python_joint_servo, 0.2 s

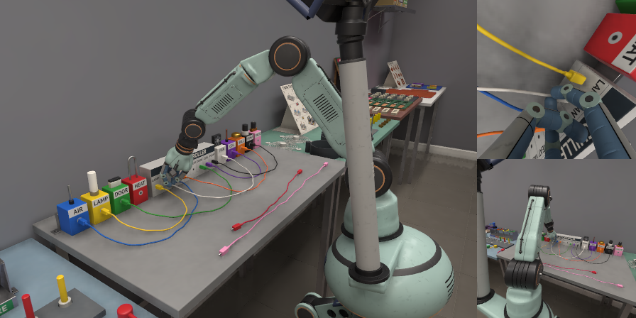R joints -18 21 101 -29 23 41, 566 153 865, 47 0 -89, 89 0 47, 15, tips 0 28 101, 8 -5 144, -8 -5 143. Torso joints 149. Base. Camera -253 933 1354, 53 -77 -34, -82 -57 1
arm.servo_j([-0.318, 0.369, 1.755, -0.508, 0.407, 0.723])
arm.gripper.move(0.015)
arm.move_thumb(0.000, 0.028, 0.101)
arm.move_index(0.008, -0.005, 0.144)
arm.move_middle(-0.008, -0.005, 0.143)
torso.move(0.149)
base.move(0.000, 0.000, 0.000)

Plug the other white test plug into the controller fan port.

arm.servo_j([-0.317, 0.371, 1.756, -0.521, 0.397, 0.736])
arm.gripper.move(0.013)
arm.move_thumb(0.000, 0.028, 0.102)
arm.move_index(-0.008, 0.002, 0.139)
arm.move_middle(0.007, 0.002, 0.138)
